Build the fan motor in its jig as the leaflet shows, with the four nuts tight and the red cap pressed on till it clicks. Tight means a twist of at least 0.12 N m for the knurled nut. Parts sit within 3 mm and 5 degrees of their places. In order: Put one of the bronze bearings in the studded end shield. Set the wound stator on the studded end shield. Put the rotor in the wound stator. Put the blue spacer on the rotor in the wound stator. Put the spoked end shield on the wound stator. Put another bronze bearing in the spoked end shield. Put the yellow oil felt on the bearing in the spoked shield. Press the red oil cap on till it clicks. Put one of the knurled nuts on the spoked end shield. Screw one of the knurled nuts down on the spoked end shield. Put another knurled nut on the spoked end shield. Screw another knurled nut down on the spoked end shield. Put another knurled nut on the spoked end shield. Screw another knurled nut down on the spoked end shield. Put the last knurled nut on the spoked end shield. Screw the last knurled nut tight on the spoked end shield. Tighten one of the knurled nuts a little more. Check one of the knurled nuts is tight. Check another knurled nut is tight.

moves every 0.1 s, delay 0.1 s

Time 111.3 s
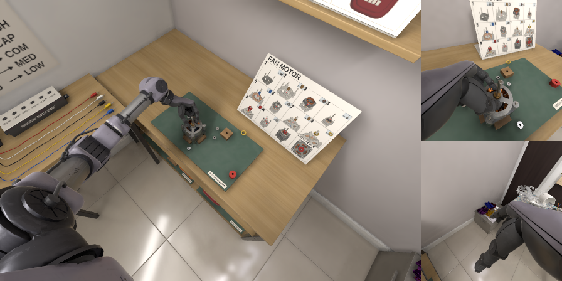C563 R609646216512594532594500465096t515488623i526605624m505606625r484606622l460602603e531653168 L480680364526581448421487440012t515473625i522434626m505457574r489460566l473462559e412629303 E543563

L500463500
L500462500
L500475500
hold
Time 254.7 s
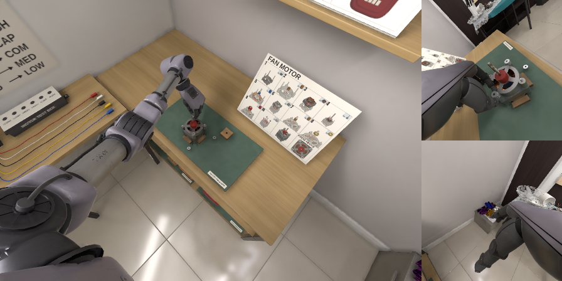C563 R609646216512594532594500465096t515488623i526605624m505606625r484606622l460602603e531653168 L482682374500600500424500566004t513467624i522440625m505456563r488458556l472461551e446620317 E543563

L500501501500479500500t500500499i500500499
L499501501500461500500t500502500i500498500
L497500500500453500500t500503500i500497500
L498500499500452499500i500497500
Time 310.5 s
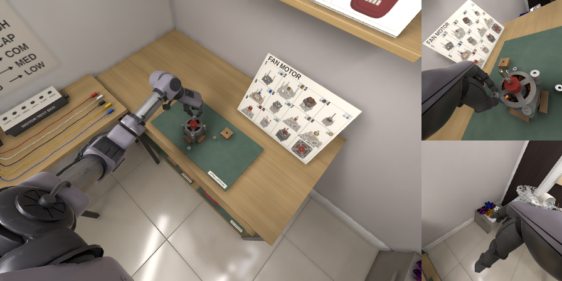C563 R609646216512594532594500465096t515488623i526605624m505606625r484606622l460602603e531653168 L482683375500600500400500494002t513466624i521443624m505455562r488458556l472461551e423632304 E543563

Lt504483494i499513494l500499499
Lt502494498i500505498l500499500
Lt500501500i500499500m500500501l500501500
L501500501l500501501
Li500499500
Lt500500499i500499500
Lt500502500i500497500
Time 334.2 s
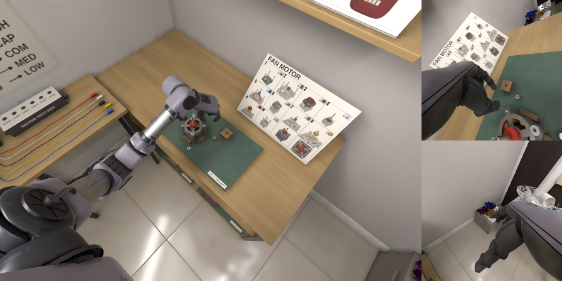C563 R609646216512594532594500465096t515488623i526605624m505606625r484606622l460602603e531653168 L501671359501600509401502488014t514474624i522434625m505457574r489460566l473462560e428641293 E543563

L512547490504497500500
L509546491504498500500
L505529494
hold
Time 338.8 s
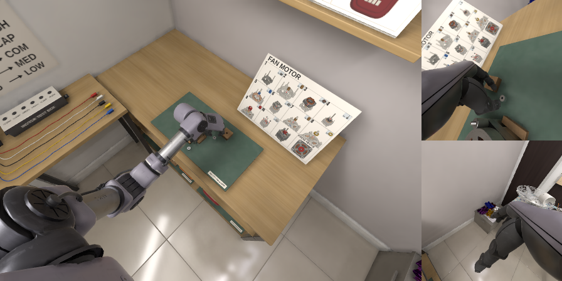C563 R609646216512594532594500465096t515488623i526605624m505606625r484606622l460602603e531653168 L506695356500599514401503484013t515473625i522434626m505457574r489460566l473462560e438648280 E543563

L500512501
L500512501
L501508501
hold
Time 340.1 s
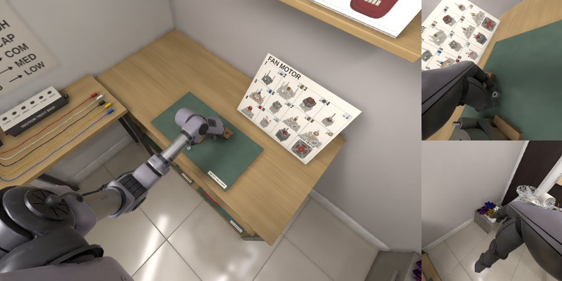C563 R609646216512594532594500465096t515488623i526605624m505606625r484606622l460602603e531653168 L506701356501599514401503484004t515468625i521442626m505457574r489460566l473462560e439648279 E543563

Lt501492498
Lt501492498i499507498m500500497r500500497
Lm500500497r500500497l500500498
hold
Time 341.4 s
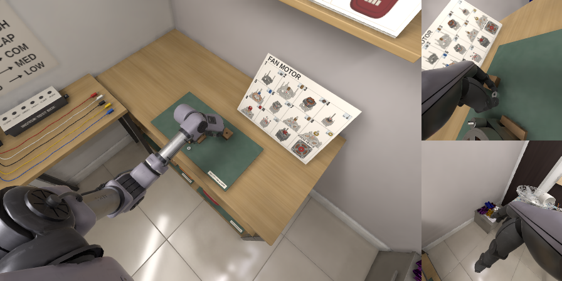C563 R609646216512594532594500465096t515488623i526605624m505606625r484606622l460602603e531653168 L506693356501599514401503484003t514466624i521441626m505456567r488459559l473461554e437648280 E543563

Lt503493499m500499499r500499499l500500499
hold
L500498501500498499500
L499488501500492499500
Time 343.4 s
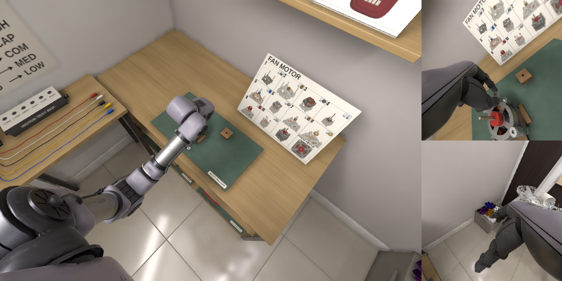C563 R609646216512594532594500465096t515488623i526605624m505606625r484606622l460602603e531653168 L494671361492599511434503425003t515467625i521441626m505455566r488458558l473461553e436649276 E543563

L497517503
L498516502
L499514501
L500510501
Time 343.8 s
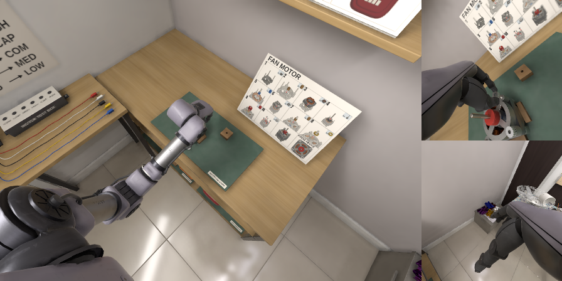C563 R609646216512594532594500465096t515488623i526605624m505606625r484606622l460602603e531653168 L493679362492599511435503424003t515467625i521441626m505455566r488458558l473461553e435650275 E543563

L500506500
hold
hold
hold
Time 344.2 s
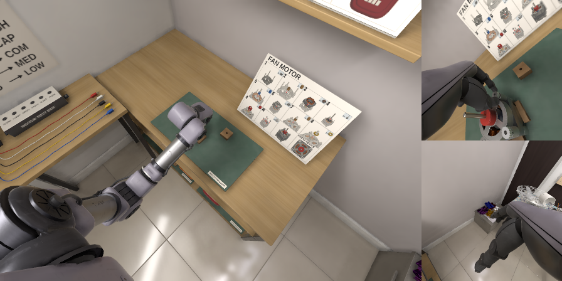C563 R609646216512594532594500465096t515488623i526605624m505606625r484606622l460602603e531653168 L493681362492599511435503424005t515468625i522440626m505455566r488458558l473461553e435650274 E543563

Lt501497499i500504499
Lt500501500i500501500
Li500499500
hold
Lt500501500i500499500
Li500499500
Lt500505500i500495500
Li500496499m500501504r500501504l500501503
Lt500503499m500501505r500501505l500501504
Lm500500506r500501505l500501505
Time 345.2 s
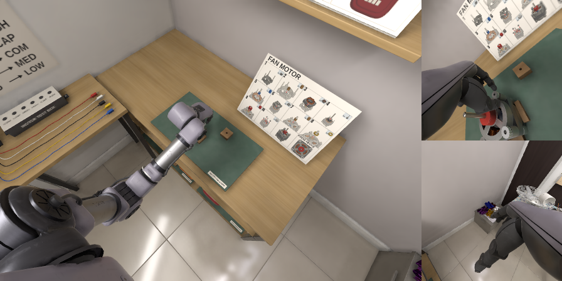C563 R609646216512594532594500465096t515488623i526605624m505606625r484606622l460602603e531653168 L493681362492599511435503424011t515472625i522435626m505456568r488459561l473462555e435650274 E543563

Lt500499500i500501500m500500504r500501504
Li500501500
hold
Lm500500501
hold
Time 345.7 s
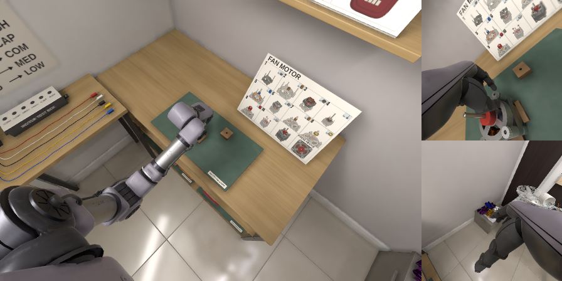C563 R609646216512594532594500465096t515488623i526605624m505606625r484606622l460602603e531653168 L493681362492599511435503424010t515471625i522436626m505456574r489460566l473463559e435650274 E543563

hold
L501501500507484504500
L502501499513468509500
L506501496513462511500
L505500498510460511500
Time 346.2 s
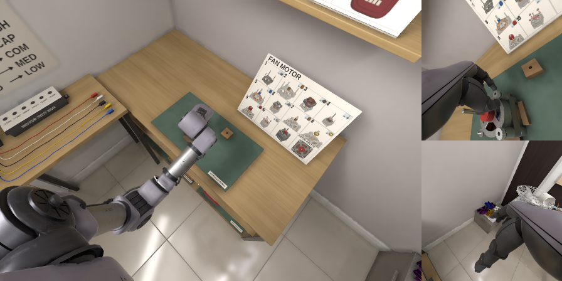C563 R609646215512594532594500465096t515488623i526605624m505606625r484606622l460602603e531653169 L493681362476595518466509406010t515471625i522436626m505456574r489460566l473463559e450651266 E543563

L503499501505460508500
L502499502502460504500
L502499502501460501500
L501499502500459501500
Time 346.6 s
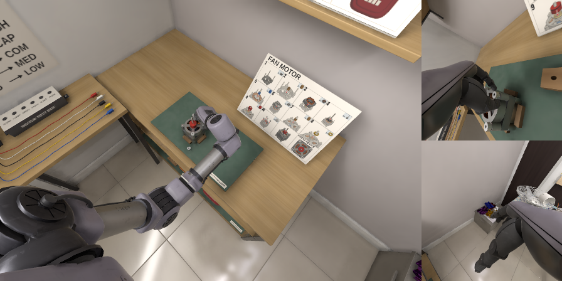C563 R609646216512594532594500465096t515488623i526605624m505606625r484606622l460602603e531653168 L493681362463593503524513404010t515471625i522436626m505456574r489460566l473463559e468646272 E543563

L500500502500459501500
L500499503500460501500
L499500502499459500500
L499501502499462500500
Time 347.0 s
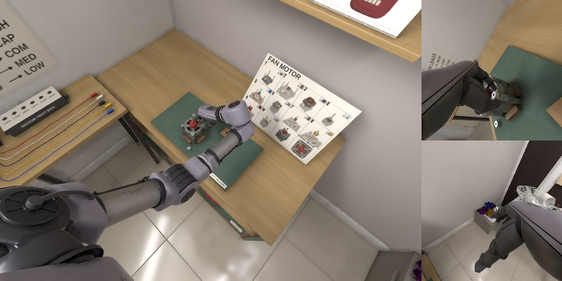C563 R609646216512594532594500465096t515488623i526605624m505606625r484606622l460602603e531653168 L493681362466593484569513429010t515471625i522436626m505456574r489460566l473463559e478637284 E543563

L499500501500476501500
hold
L499501499499499500500
hold
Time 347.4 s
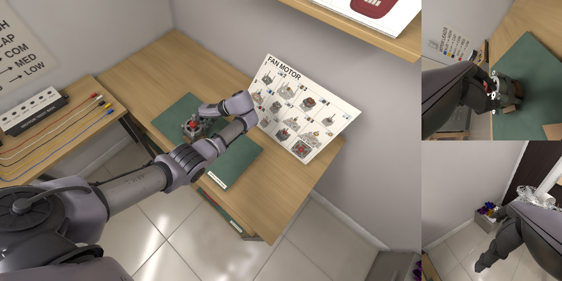C563 R609646216512594532594500465096t515488623i526605624m505606625r484606622l460602603e531653168 L493682362472593475587513452010t515471625i522436626m505456574r489460566l473463559e484626295 E543563

hold
hold
hold
L500500499t500496500i500503500
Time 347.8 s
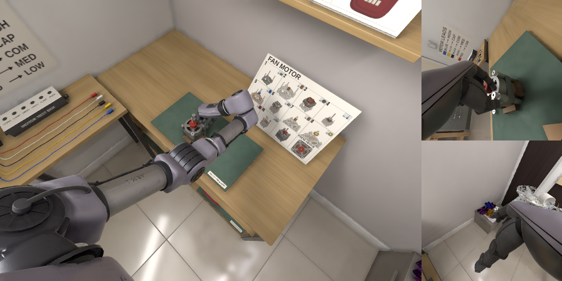C563 R609646216512594532594500465096t515488623i526605624m505606625r484606622l460602603e531653168 L493682362472593474587513452010t515471625i522436626m505456574r489460566l473463559e484625295 E543563

L501500499500501500500t500495500i499505500
L501500499500502500500t500498500i500501500
L500500499500505500500t501494498i500505498m500500499
L501501499500523500500t501488496i499511496m500500497r500500497l500500498
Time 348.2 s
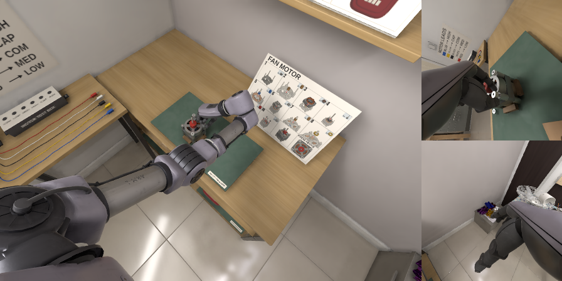C563 R609646216512594532594500465096t515488623i526605624m505606625r484606622l460602603e531653168 L494681362471593475585513450005t515468625i522439626m505456574r489460566l473463559e484626294 E543563

L501501498500543500500t502482494i499516494
L500500496500552500500m500500497r500500497l500500497
L498500496501553500500i499514495m500500497r500500497
L497500497501554500500m500500497l500500498
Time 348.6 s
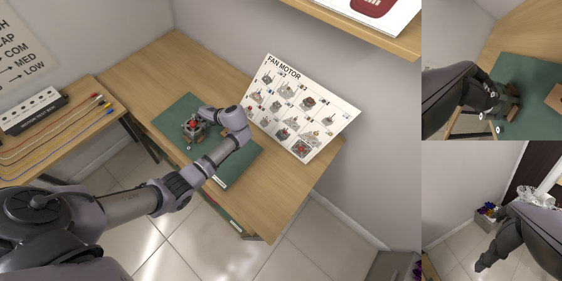C563 R609646216512594532594500465096t515488623i526605624m505606625r484606622l460602603e531653168 L494682362463593500530512405001t515465624i521442625m505456570r489460562l473463556e470644274 E543563

L497500497501553500500m500500497r500500497l500500498
L496500498501554500500m500500497r500499497l500500498
L496500499501553500500t502486495i499512495m500500497l500499498
L496500500501552500500t502487496i499511496m500500497r500499498l500499498
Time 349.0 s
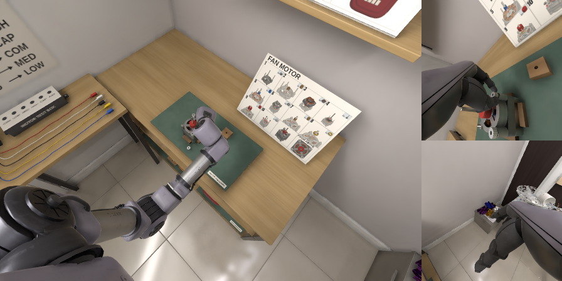C563 R609646215511594532594500465096t515488623i526605624m505606625r484606622l460602603e531653168 L494682361473593527453512412001t515465624i521442625m505456566r488459558l473462554e449652262 E543563

L496499501501550499500t501488496i499510496m500500497r500499498l500499498
L497499501500533499500m500499498
L499499502500513499500m500499498r500499499l500499499
Li499512495r500499499
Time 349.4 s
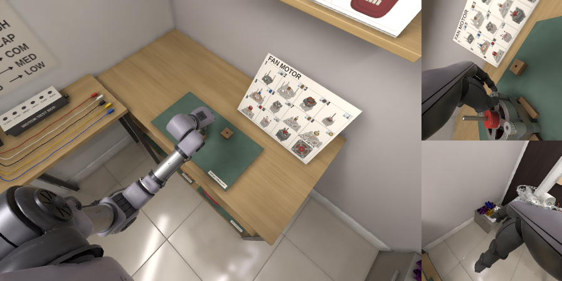C563 R609646216512594532594500465096t515488623i526605624m505606625r484606622l460602603e531653168 L494682361490592537418513445001t515465624i521442625m505455563r488458556l473461552e432651267 E543563

Lt502487496i499513495l500499499
Lt502489496i499510496
Lt501496499i500504499
L499500502500501500500t499500500i500499500r500500501l500501501
Lt500501500
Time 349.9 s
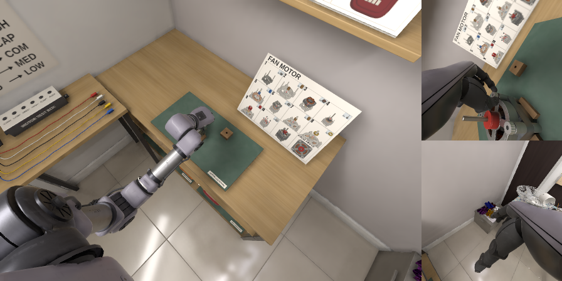C563 R609646215512594532594500465096t515488623i526605624m505606625r484606622l460602603e531653168 L494682361490592537417513445003t515466624i521441625m505455562r488457556l472460551e431651267 E543563

L500500502500497500500i500499500
L501500502499479500500t500501500i500499500
L502500502499460500500t500502500i500498500
L503501501500450500500
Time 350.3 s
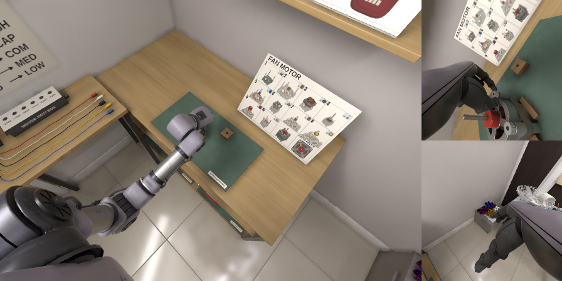C563 R609646216512594532594500465096t515488623i526605624m505606625r484606622l460602603e531653168 L493682362483593533430513429005t515467624i522439625m505455562r488457556l473461552e442652264 E543563

L503500501500446501500
L503499502500446501500
L503500502501446501500t501501500m500500501r500501500
L502500503501444501500t500502500i500499500m500501505r500502504l500501503
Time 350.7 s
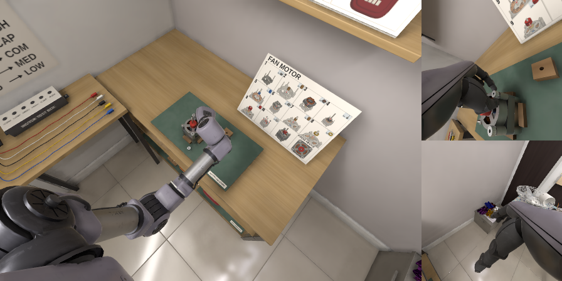C563 R609646216512594532594500465096t515488623i526605624m505606625r484606622l460602603e531653168 L493682362465593510502512401007t515469624i522438625m505455562r488457556l473461552e465647269 E543563

L501499503500446501500m500501506r500501505l500501505
L500498503500446501500m500500506r500501505l500501505
L500499503499447501500i500499501m500500508r500501506l500500505
L499498502499464501500t501496501i500502501r500501505
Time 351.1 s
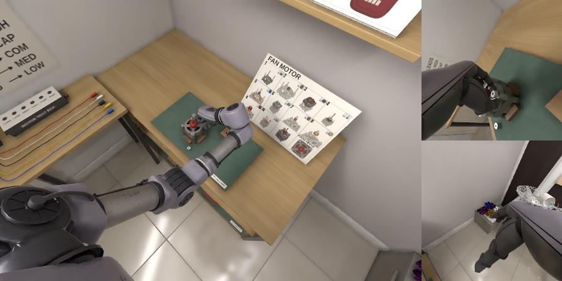C563 R609646216512594532594500465096t515488623i526605624m505606625r484606622l460602603e531653168 L494682362467593483573513432009t514471624i522437625m505456569r489459562l473462557e482631290 E543563

L498498500499484501500i500503501
L498501498499497500500t501499500i500502500
L499501499500502500500t500493498i499508498m500500499r500500499l500500499
L501500500500518500500t500498499i500502499m500500499r500501500l500501500
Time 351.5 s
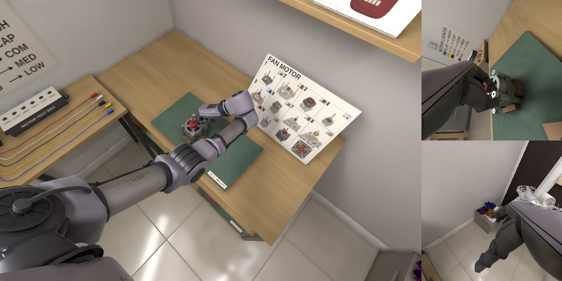C563 R609646215512594532594500465096t515488623i526605624m505606625r484606622l460602603e531653168 L493682362472593475586513451005t515468625i522439626m505456575r489460566l473462559e484626294 E543563

L502500499500538500500t500498499i500503499
L500501496500549500500t502492498i500506498m500500499r500500499l500500499
L499500496500554500500t502487496i499512496m500500497r500500497l500500497
L499500497501554500500t502484495i499517493
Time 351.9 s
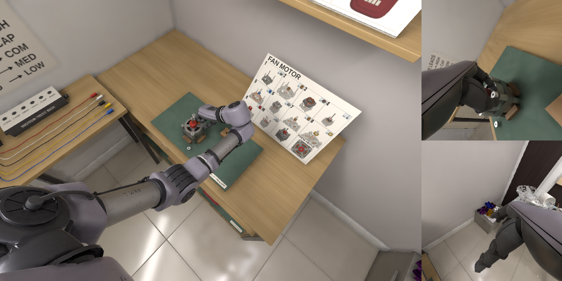C563 R609646216512594532594500465096t515488623i526605624m505606625r484606622l460602603e531653168 L494682362464593490554512417003t515467624i522440625m505456573r489461566l473463559e476639281 E543563

L498500497501553500500t501485495m500500497r500500497l500500497
L497500497501554500500t501486495i499514494m500500497r500500497
L497500498501554500500t501487496i499513495m500500497r500500497l500500498
L496500499500553499500m500500497r500500497l500499498
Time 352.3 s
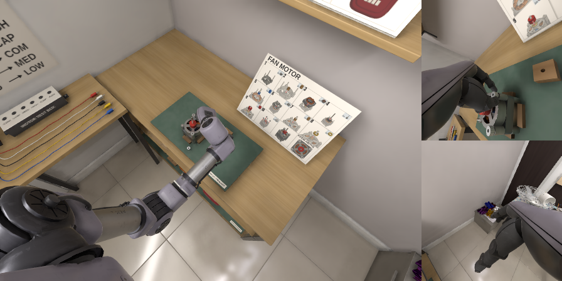C563 R609646216511594532594500465096t515488623i526605624m505606625r484606622l460602603e531653168 L494682362470592523467512406001t515465624i521441625m505456569r489460561l473463555e451652262 E543563

L496499500500551499500t502488496m500500497r500499497l500499498
L497499500500538499500i499512495m500500497l500499498
L499499500500517499500t502489497i499512496m500500497r500499498l500499498
Lt501490497i499512496r500499498
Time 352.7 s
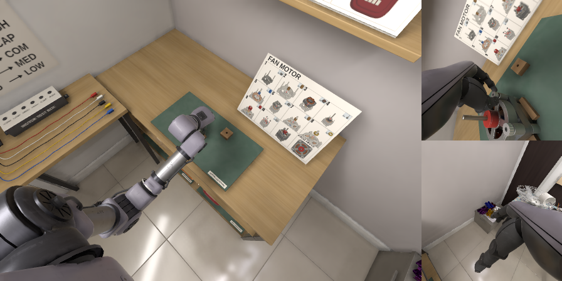C563 R609646216511594532594500465096t515488623i526605624m505606625r484606622l460602603e532653168 L493682361488592536420512442001t515465624i521441625m505456566r488460558l473462553e434652266 E543563

Lm500499498l500499499
Lt501494499i500507498r500499499l500499499
Lt501498500i500503499m500500501r500499501l500499500
Li500502499l500500501
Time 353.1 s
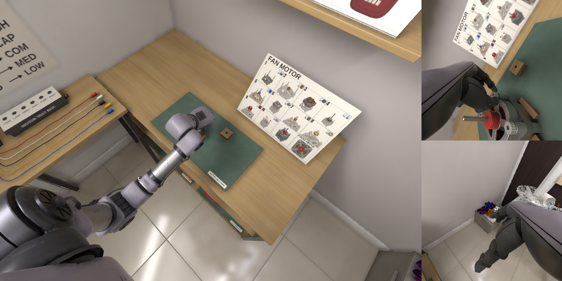C563 R609646216512594532594500465096t515488623i526605624m505606625r484606622l460602603e531653168 L494682361490593537418513445003t515466624i521441626m505455563r488458556l472460551e432651267 E543563

L500500501500501500500t500499499i500501499m500500501r500501500l500500501
Lt500499499i500501500m500500499r500501499l500501500
Lt500500499i500499500
L500500501500494500500
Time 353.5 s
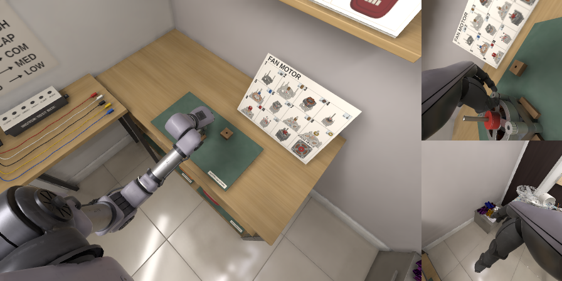C563 R609646216512594532594500465096t515488623i526605624m505606625r484606622l460602603e531653168 L494682362490592537417513445005t515468624i522440626m505456563r488459556l472461552e432651267 E543563

L501500501499475500500t500501500i500499500
L502501501499457500500t499503500i500497500
L504501500500449500500
L503500501501447501500t500502500
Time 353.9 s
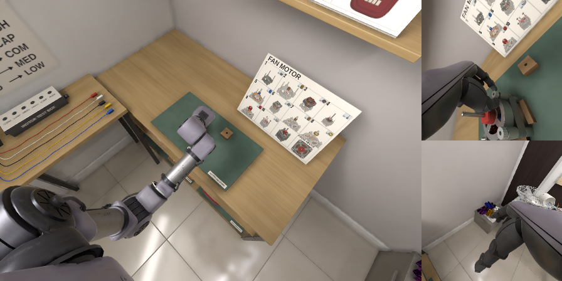C563 R609646216512594532594500465096t515488623i526605624m505606625r484606622l460602603e531653168 L493682362476593528449512415007t514469624i522438626m505456563r488459556l473461551e443652263 E543563

L503500502501446501500i500499500m500500501r500500501l500500501
L502499503500444501500t501501500m500501505r500501505l500501504
L502499503500445501500m500501507r500501505l500501505
L501499503500446501500m500501507r500501506l500501505
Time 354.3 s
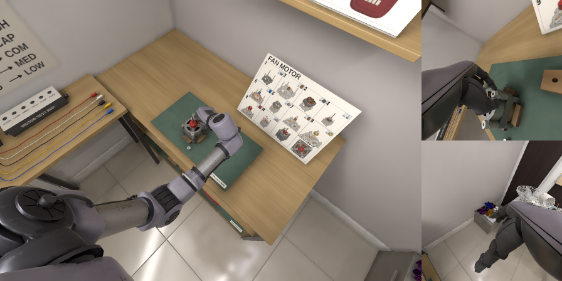C563 R609646216512594532594500465096t515488623i526605624m505606625r484606622l460602603e531653168 L493682362463593498536512408009t515471624i522436626m505457568r489460560l473462555e471644275 E543563

L500500502500447501500m500500506r500500505l500500504
L499499503499450501500t500500501i500501500r500500505l500500503
L498498502499468501500t500497501i500505500
L498498499t500496500
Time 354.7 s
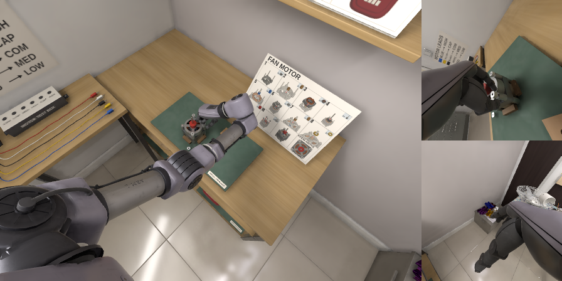C563 R609646216512594532594500465096t515488623i526605624m505606625r484606622l460602603e531653168 L494682362471593477584513447009t515471624i522437626m505457573r489460565l473462559e482630291 E543563

L499501497499499500500t500498500i500501500
L500501498499504500500t500493498i499506498r500500499l500500499
L501501500500522500500t501488497i499512496m500500497r500500497l500500497
L501501498500542500500t501490497i499511496
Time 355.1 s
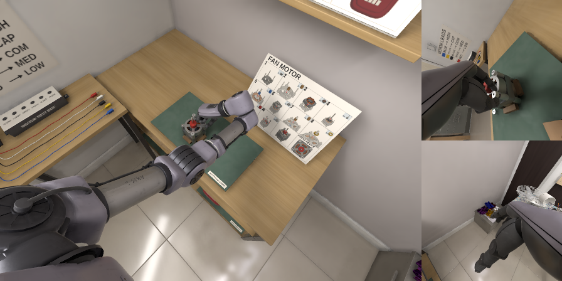C563 R609646216512594532594500465096t515488623i526605624m505606625r484606622l460602603e531653168 L494682362469593479578513439003t514467624i521442625m505457573r489460565l473462558e482631290 E543563

L500501495500551500500t502488496i499510496m500500497r500500497
L499500496500553500500t502488496i499511496m500500497r500500497l500500498
L499500497501553500500t502487496i499514495m500500497r500500497l500500498
L498500497501553500500t503485495i499516494m500500497r500500497l500500498
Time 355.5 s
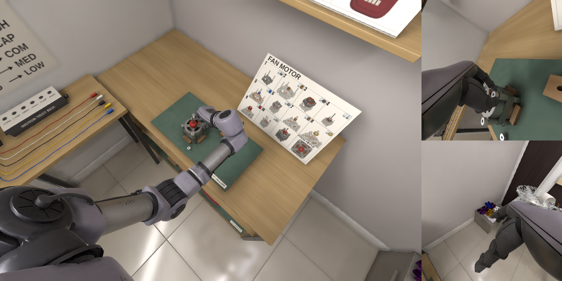C563 R609646216511594532594500465096t515488623i526605624m505606625r484606622l460602603e531653168 L494682362463593507512512401002t514466624i521441625m505457569r489460561l473462555e466647269 E543563

L498500497501553500500m500500497r500499497l500499498
L497500498501553499500t503487496i499514494m500500497l500499498
L497500498500553499500t502488496i499513495m500500497r500499498l500499498
L497500499500550499500t502489497i499512496r500499498l500499498
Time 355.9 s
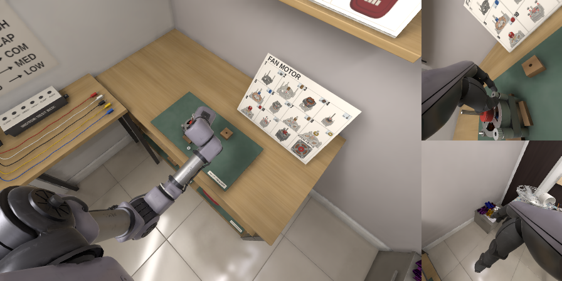C563 R609646216511594532594500465096t515488623i526605624m505606625r484606622l460602603e532653168 L493682362479593531438512423001t515465624i521441625m505457565r488459558l473461553e443652263 E543563

L498499499501534499500m500499498
L499499500500514499500t502490497r500499499l500499499
L501500500t501492498i499511496m500499499r500499499l500499499
Lt501494498i499508497
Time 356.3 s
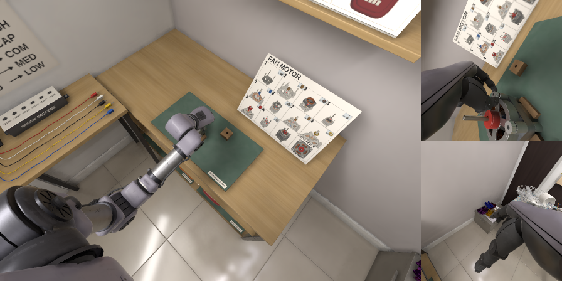C563 R609646216512594532594500465096t515488623i526605624m505606625r484606622l460602603e531653168 L493682362490593536418513445002t515466624i521441626m505456563r488458556l472460551e432651267 E543563

Lt501495499i499506498
Lt501498499i500502499
L500500500500501500500t500499500i500500501
Lt500500499i500499500
L500500500500498500500t500501500
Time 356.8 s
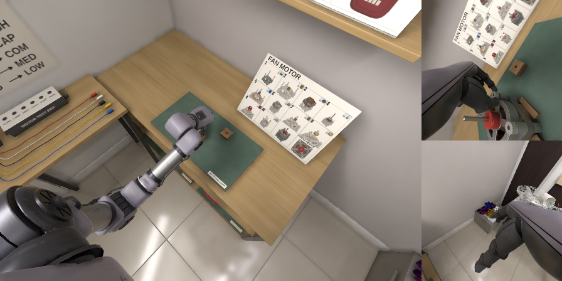C563 R609646216512594532594500465096t515488623i526605624m505606625r484606622l460602603e531653168 L493682362490593537417513445005t515467624i522440626m505455563r488457556l472460551e432651267 E543563

L501501501500482500500i500499499
L502501501500462500500t500502500i500498500
L503501500500450500500t500503500i500497500
L503500501500447500500
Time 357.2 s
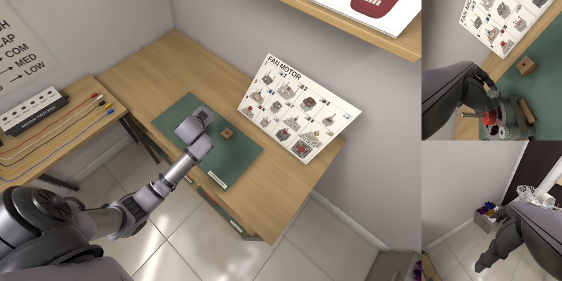C563 R609646215512594532594500465096t515488623i526605624m505606625r484606622l460602603e531653168 L493682362475593527452512413007t514469624i522437626m505455563r488457556l472460551e447652263 E543563

L503499502500446501500
L503500502500446501500m500500501r500501501l500501501
L503499503501446501500m500501505r500501505l500501504
L501499503500446502500m500500506r500501505l501503505
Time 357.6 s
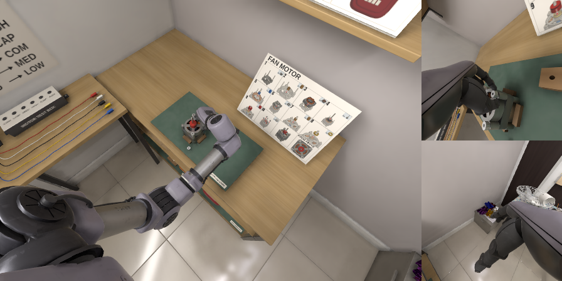C563 R609646216512594532594500465096t515488623i526605624m505606625r484606622l460602603e531653168 L493682362464593504521512403010t515471624i522436626m505456563r488458556l472460551e465648269 E543563

L500499503499447501500m500500506r500501505l501502506
L499498504500448501500t501501501i500501500m500500507r500501506l500501505
L498498502500461501500t501497501i500504500r500501505
L498498499499483501500t500496500i499504500l500500502
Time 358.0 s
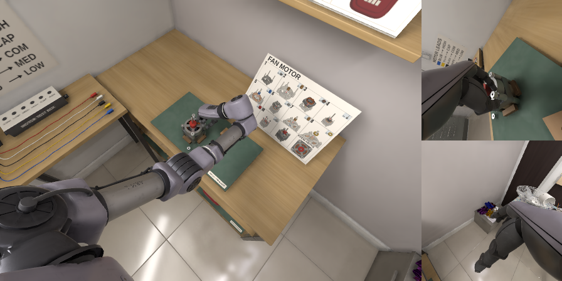C563 R609646216512594532594500465096t515488623i526605624m505606625r484606622l460602603e531653168 L494682362472593476585513449009t515471625i522437626m505456573r489460565l473462559e484627293 E543563

Lt500497499i500503499
L499501499500502500500t500492498i499508498m500500499r500500499l500500499
L501501501500516500500t501486496i499514495m500500497r500500497l500500497
L502501499500536500500t502483495i499517494
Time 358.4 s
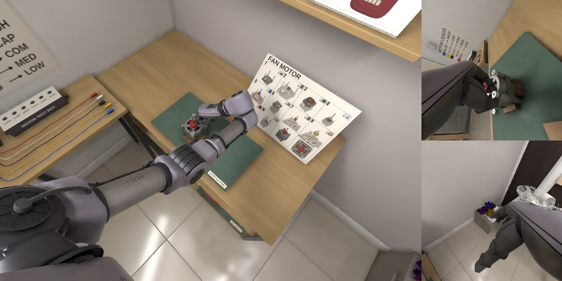C563 R609646216512594532594500465096t515488623i526605624m505606625r484606622l460602603e531653168 L494682362470593478581513443003t514467624i521442625m505456573r489460565l473462558e483629292 E543563

L501500496500549500500i499515494m500500497r500500497l500500498
L499500495500553500500t504485495i499513495m500500497r500500497l500500498
L498500496501554500500t503488496i499512495m500500497l500500498
L498500496501553500500t502491497i499509496m500500497r500500497l500500498
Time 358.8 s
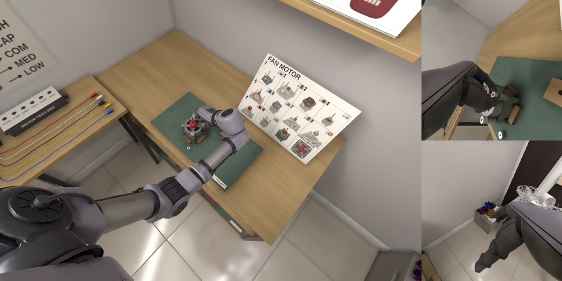C563 R609646216512594532594500465096t515488623i526605624m505606625r484606622l460602603e531653168 L494682362463593500529512405001t515465624i521442625m505456569r489460561l473462556e472643276 E543563

L497500497501554500500t502493498i500508497m500500497l500499498
L497500498501553500500i499508498m500500497r500499497l500499498
L497500499501553500500t502491498i499510497m500500497l500499498
L497500499500553499500t501489497i499512496r500499498l500499498
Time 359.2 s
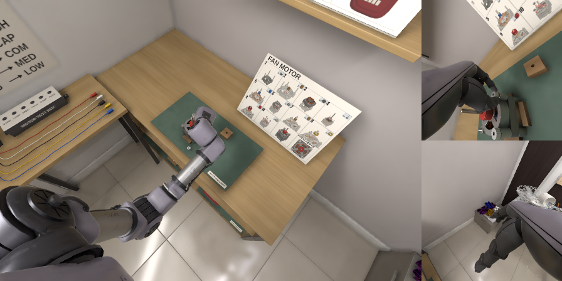C563 R609646216511594532594500465096t515488623i526605624m505606625r484606622l460602603e531653168 L494682362474593528451512414002t515466624i522441626m505456565r488459558l473462553e451652263 E543563

L497499499500540499500t501491497i499510496m500499498r500499499
L499499500500520499500t500495499i499506498r500499499l500499499
L500499501500505499500t500498500i500504499m500499500r500499500
Lt500498500i500504499m500500502r500500501l500500501
